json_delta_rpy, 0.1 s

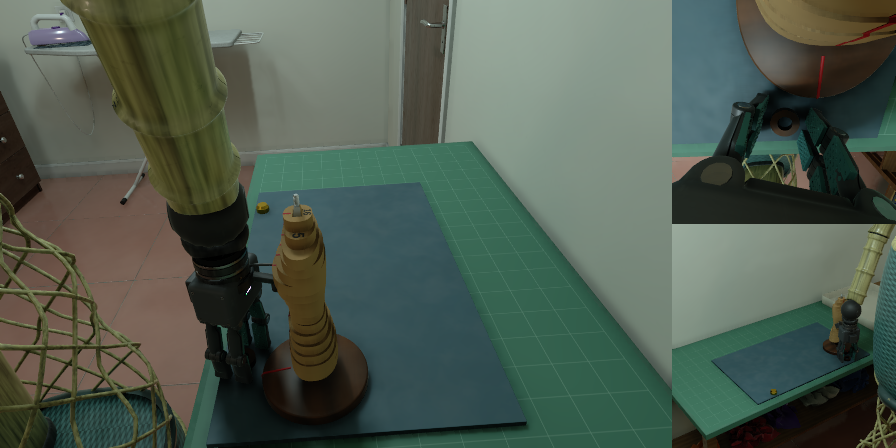R 539 -206 27, 0 0 -100, -36 -93 0, 48. Camera 653 -638 498, 5 84 -54, 99 -9 -5

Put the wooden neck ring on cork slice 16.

{"arm": {"position": {"x": 0.3, "y": -0.3, "z": -0.4}, "grip": 0.22}}
